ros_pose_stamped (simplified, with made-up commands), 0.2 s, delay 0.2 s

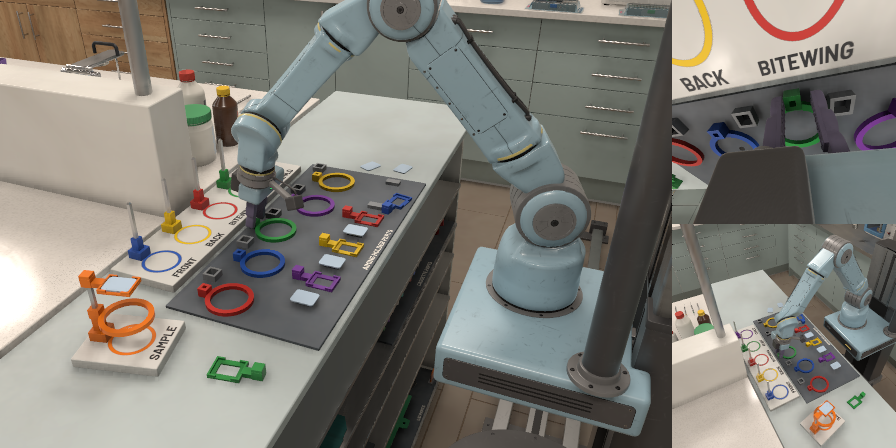R 576 98 927, 18 1 -98, 1 -100 -1, 27. Camera 20 972 1529, 34 -79 -51, -92 -39 -2
pose: {position: {x: 0.5755, y: 0.0981, z: 0.9272}, orientation: {x: -0.996, y: -0.003, z: -0.091, w: 0.004}}
gripper: {position: 0.0270}

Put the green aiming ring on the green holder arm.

pose: {position: {x: 0.5753, y: 0.0977, z: 0.9272}, orientation: {x: -0.996, y: -0.002, z: -0.091, w: 0.004}}
gripper: {position: 0.0000}
